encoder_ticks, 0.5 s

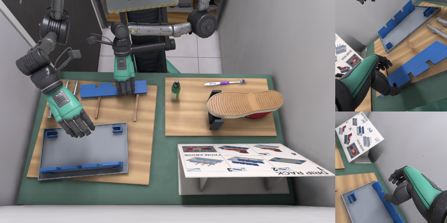R joints 16 25 7 116 46 -76 -17, 519 -249 230, 28 12 -95, 85 44 30, 40, tips 15 19 124, 21 74 126, 4 74 125, -12 75 122, -28 77 109. L joints 31 4 -77 107 -6 -96 69, 312 -133 70, -1 0 -100, -99 15 1, 71, tips 15 -4 124, 21 -90 126, 4 -90 126, -13 -91 122, -28 -93 108. Torso joints 328. Base. Camera 782 -60 911, -35 9 -93, 19 98 3
2225,2332,2123,3366,2566,1179,1856,40,15,19,124,21,74,126,4,74,125,-12,75,122,-28,77,109,2401,2097,1170,3263,1981,956,2834,71,15,-4,124,21,-90,126,4,-90,126,-13,-91,122,-28,-93,108,328,0,0,2048

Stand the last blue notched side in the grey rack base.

2227,2333,2123,3365,2567,1177,1857,40,15,20,124,21,74,126,4,75,125,-12,75,122,-28,76,109,2401,2104,1156,3243,1981,981,2849,71,15,-4,124,21,-90,126,4,-90,125,-13,-91,122,-28,-93,108,327,0,0,2048
